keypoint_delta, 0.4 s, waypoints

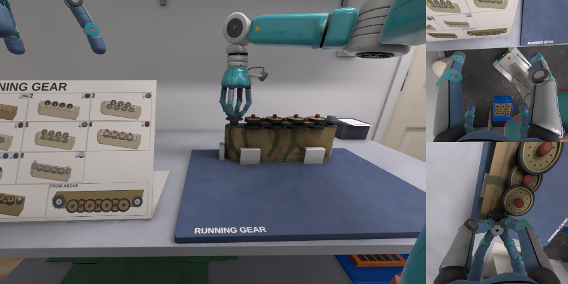R 65 109 526, -1 100 0, -44 -1 -90, 15, tips 0 -14 123, 14 0 122, 0 15 123, -14 0 123. L -193 -34 190, 0 100 0, 73 0 68, 126, tips 0 73 123, 73 0 123, 0 -73 123, -73 0 123. Base. Head -43 21. Camera 1078, 0 36 93, 100 0 0

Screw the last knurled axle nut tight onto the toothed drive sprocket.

R500499500504500473496500526t500509495i487500493m500485492r514500493 L500500500500500500500500500 B500500500
